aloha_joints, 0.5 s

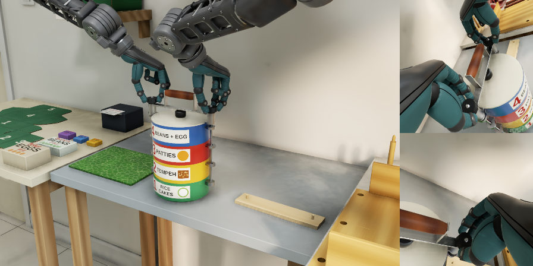R joints -43 28 -61 117 -68 -76 98, 69 -85 1009, 6 -2 -100, 95 -31 6, 20, tips 11 28 124, 25 62 125, 6 65 126, -11 43 56. L joints -13 58 -83 127 -45 -42 62, 62 91 1009, 4 -4 -100, -65 76 -6, 22, tips 16 -28 124, 24 -65 126, 6 -65 126, -10 -43 55. Torso joints 675. Base. Camera -814 -603 1294, 80 50 -33, 53 -85 0
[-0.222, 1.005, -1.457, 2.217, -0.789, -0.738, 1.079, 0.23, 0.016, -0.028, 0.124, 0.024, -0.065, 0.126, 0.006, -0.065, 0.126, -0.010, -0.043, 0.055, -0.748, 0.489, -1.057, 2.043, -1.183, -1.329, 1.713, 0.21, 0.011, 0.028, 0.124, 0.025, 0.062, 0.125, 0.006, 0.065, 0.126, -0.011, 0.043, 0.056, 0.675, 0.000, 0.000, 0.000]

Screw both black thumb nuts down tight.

[-0.217, 1.005, -1.458, 2.215, -0.777, -0.738, 1.069, 0.34, 0.015, -0.023, 0.124, 0.024, -0.071, 0.125, 0.006, -0.071, 0.125, -0.010, -0.042, 0.062, -0.512, 0.893, -1.210, 2.192, -0.954, -0.832, 1.215, 0.32, 0.013, 0.024, 0.124, 0.024, 0.069, 0.125, 0.006, 0.070, 0.125, -0.011, 0.042, 0.059, 0.676, 0.000, 0.000, 0.000]
